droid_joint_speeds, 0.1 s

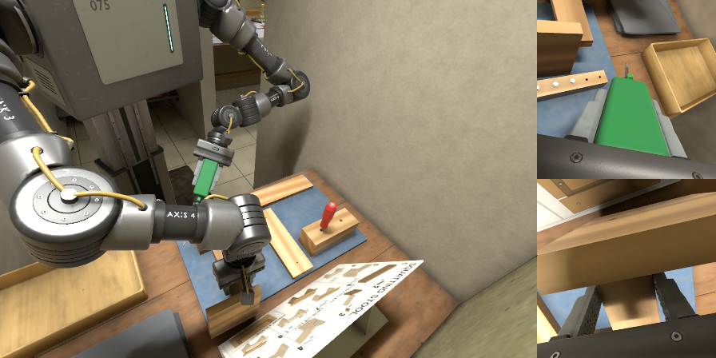R joints 69 12 -98 69 -71 -14 -9, 529 -120 94, -3 1 -100, -43 -90 0, 55. L joints 42 37 -100 135 -7 -49 -107, 287 5 201, 25 -73 -64, -79 -54 31, 42. Torso joints 913. Base. Camera 712 -336 723, -38 63 -68, 81 58 9

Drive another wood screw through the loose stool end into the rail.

[0.00, -0.01, 0.00, -0.01, 0.00, 0.00, 0.00, 0.59, -1.28, 0.34, 0.36, -0.14, 1.41, 0.78, -1.81, 0.71, -0.001, 0.000, 0.000, 0.00]
